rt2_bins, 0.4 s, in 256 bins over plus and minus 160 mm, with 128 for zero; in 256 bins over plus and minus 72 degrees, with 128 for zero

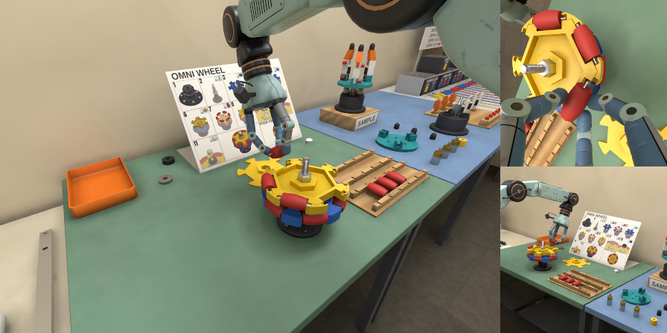R 506 -194 145, -42 8 -90, 89 -16 -43, 21, tips 0 -29 148, 11 7 147, -11 7 147. Base. Camera 214 167 376, 62 -60 -51, -71 -71 -2

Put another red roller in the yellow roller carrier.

0 128 129 121 128 128 128 243 128 128 128 128 128 128 128 128 128 128 128 128
